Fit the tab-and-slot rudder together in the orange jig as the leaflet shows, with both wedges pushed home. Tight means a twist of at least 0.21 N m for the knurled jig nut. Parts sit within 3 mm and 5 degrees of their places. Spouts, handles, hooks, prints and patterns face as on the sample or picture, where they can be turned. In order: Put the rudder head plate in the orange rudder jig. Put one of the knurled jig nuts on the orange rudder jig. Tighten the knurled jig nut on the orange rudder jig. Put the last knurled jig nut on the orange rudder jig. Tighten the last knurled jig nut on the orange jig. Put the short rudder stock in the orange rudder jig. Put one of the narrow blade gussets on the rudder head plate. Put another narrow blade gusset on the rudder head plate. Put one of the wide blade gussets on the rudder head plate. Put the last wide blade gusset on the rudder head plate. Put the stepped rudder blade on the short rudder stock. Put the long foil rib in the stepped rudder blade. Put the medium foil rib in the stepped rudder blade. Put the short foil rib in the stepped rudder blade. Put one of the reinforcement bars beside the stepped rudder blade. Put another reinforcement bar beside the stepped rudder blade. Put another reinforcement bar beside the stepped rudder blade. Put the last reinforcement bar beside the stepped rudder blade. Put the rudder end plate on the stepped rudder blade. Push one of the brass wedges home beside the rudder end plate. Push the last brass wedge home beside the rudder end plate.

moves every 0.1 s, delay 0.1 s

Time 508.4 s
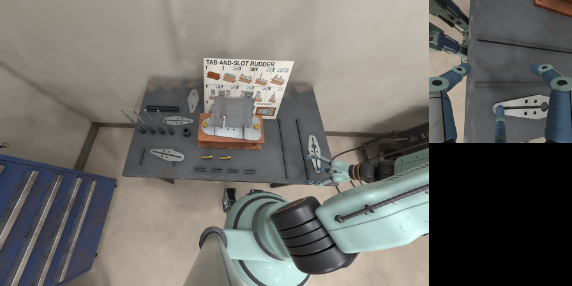C569 R619675281454586522545500590114t500435647i557533647m444532646e619539267

R511501482499494500500
R513501483499494501500
R514501484499493501500m495498500
R514501484499493500500
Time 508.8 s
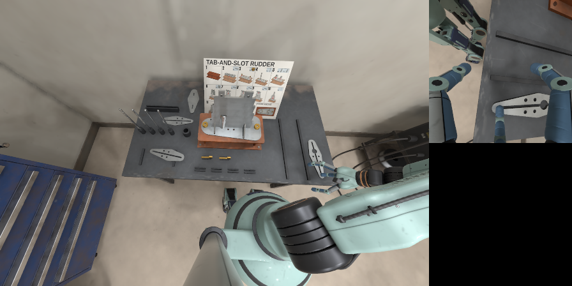C569 R624675274452586518535501594113t500435647i557533647m444530646e622539263

R514501484499493500500
R514501484499495500500m494499500
R514502485499496500500
R512502488499497500500
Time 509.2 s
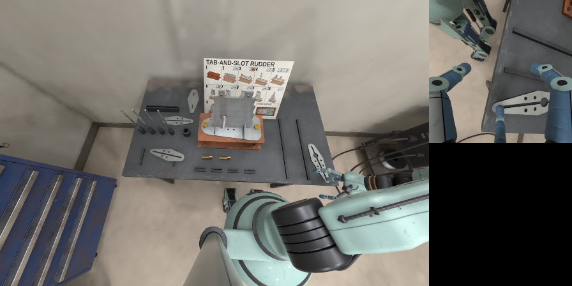C569 R629675267451586513526501597113t500435647i557533647m444531647e625541260

R510501490499498500500m493498499
R506501494m492498499
hold
Rm493498499
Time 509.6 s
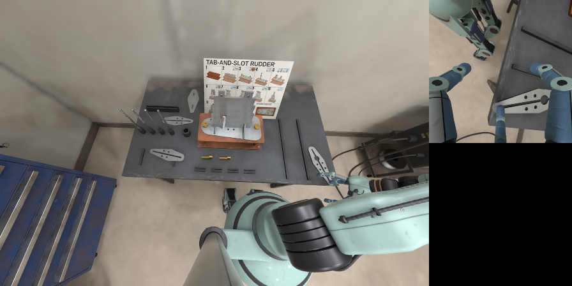C569 R632675263451586511523501597114t500435647i557533647m444532647e626542257

hold
Rm494499499
Rm495500499
hold
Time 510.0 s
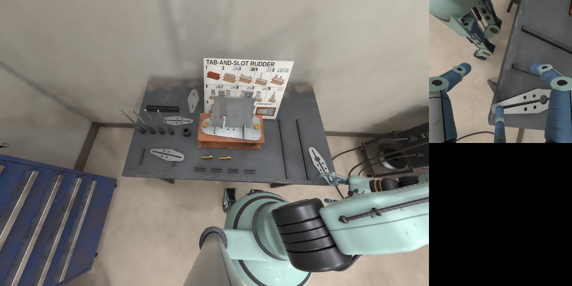C569 R632675263451587511523501597115t500435647i557533647m442531647e626542257

hold
R503501495m497500500
R506501490m498501500
R509501488
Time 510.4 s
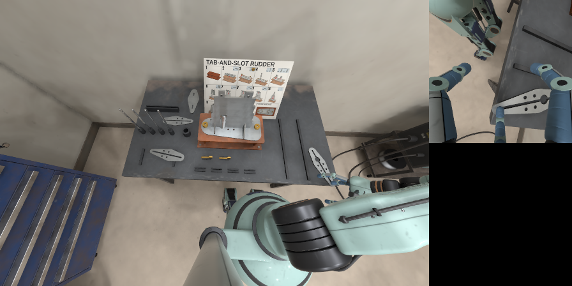C569 R633675262451586511523501597116t500435647i557533647m442533646e626542257

R510500487
R511500487m497497500
R512501487
R512501487m498496500
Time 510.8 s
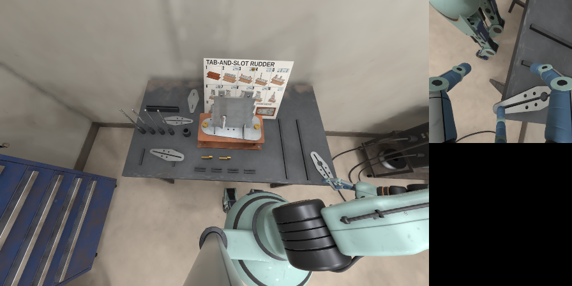C569 R637675256451586511523501597115t500435647i557533647m443534647e628543253

R512500488
R512500488m497496499
R512501488
R510501490
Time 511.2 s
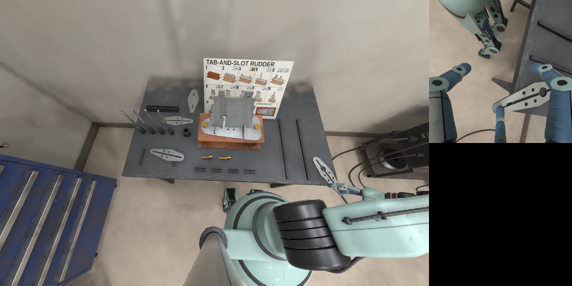C569 R642675251451586511523501597114t500435647i557533647m443532646e630544249

R508500493
R505500496
Rm497499500
hold
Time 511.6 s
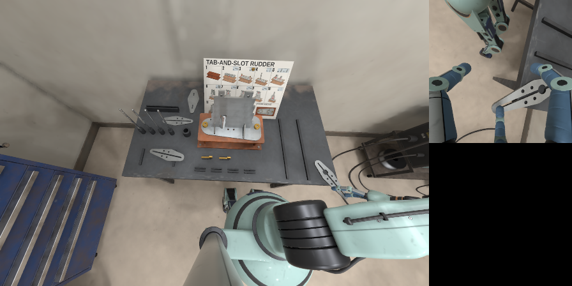C569 R645675248451586511523501597114t500435647i557533647m443531646e632546247

Rm497500500
hold
R504500499m498500500
R508500497
R510501496m498500500
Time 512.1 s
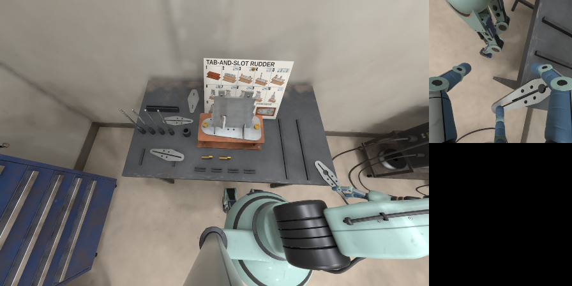C569 R646675248451586511523501597115t500435647i557533647m443532646e632546247

R510501496m498500500
R509501496
R507500497
R504500498
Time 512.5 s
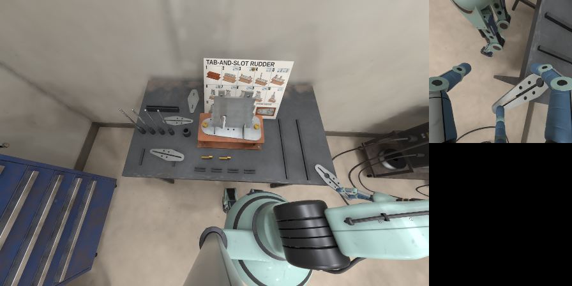C569 R650675247451586511523501597115t500435647i557533647m443532647e633548246

Rm498500500
hold
hold
R505501500
R510501500
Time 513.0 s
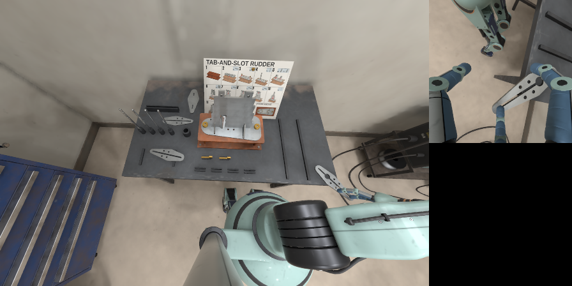C569 R651675246451586511523501597115t500435647i557533647m443533647e633548245

R511500500
R509500500
R505500500
hold
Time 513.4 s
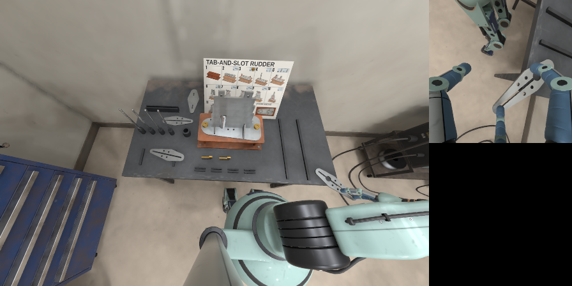C569 R655675246451586511523501597114t500435647i557533647m444533647e635550245

hold
hold
R500494500
R500487500
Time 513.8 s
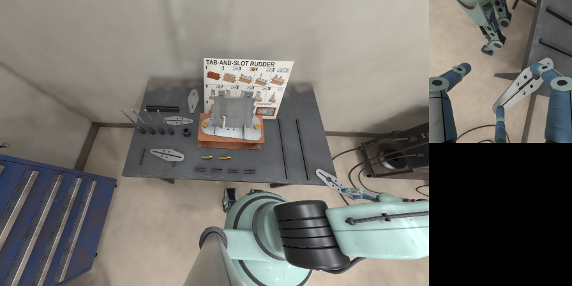C569 R655675246451586511523501597115t500435647i557533647m443532647e635550245

R500486500m500500499
R500489500m501500500
R500493500
Rm501500500
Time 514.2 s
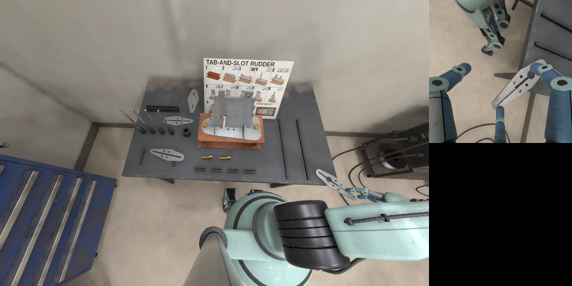C569 R655669246451586511524501597115t500435647i557533647m443532646e633547245

hold
hold
B497501500
B490505500
B479510500
